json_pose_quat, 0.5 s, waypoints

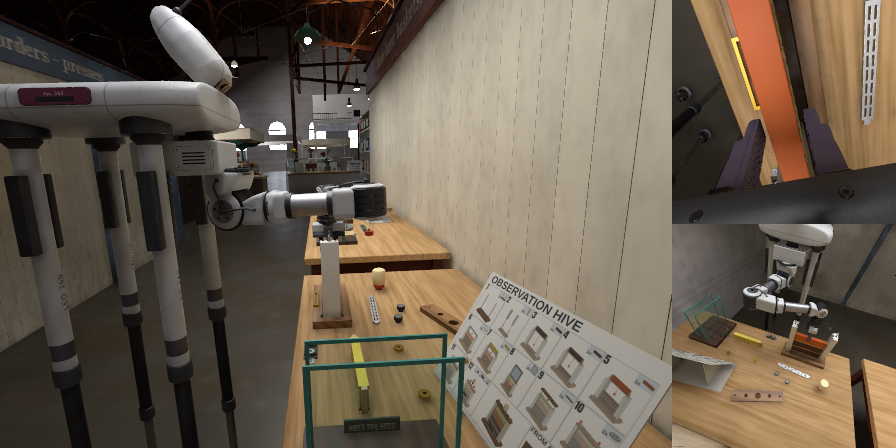R 501 281 211, 1 1 -100, 100 -1 1, 36. Base. Camera 466 -934 560, 5 98 -19, 100 -6 -3
{"arm": {"position": [0.501, 0.281, 0.211], "rotation": [0.000, 0.710, 0.704, 0.007], "gripper": 0.036}, "base": [0.000, 0.000, 0.000]}

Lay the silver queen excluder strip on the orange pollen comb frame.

{"arm": {"position": [0.503, 0.280, 0.234], "rotation": [0.000, 0.710, 0.704, 0.009], "gripper": 0.044}}
